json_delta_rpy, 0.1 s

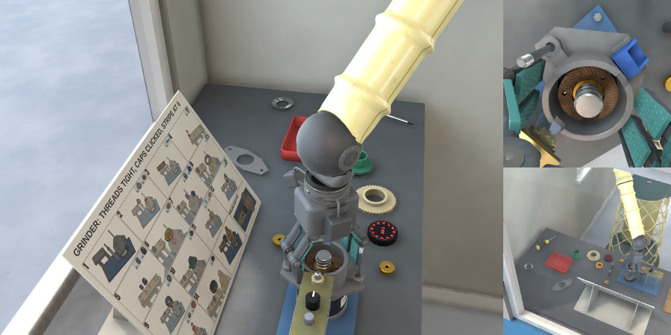R 820 22 118, 0 -1 -100, -90 -43 1, 88. Base. Camera 844 585 760, 11 -77 -63, -99 -10 -5

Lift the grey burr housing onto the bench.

{"arm": {"position": {"x": -0.3, "y": -0.2, "z": -0.2}, "rotation": {"roll": 0.0, "pitch": 0.0, "yaw": -0.3}, "grip": 0.43}}
